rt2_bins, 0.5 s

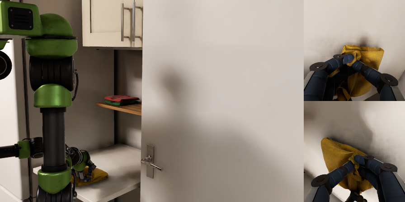R 405 66 901, 48 23 -85, -84 -14 -52, 0, tips 0 -6 145, 12 7 145, -12 7 147. L 398 181 903, 53 -3 -85, 84 14 52, 0, tips 0 4 143, 12 -9 145, -12 1 145. Camera -379 -1027 1492, 73 66 -17, 67 -74 2

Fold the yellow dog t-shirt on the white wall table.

0 128 128 128 128 128 128 255 128 128 128 128 128 128 128 128 128 128 129 127 128 127 128 255 128 128 128 128 128 128 128 128 128
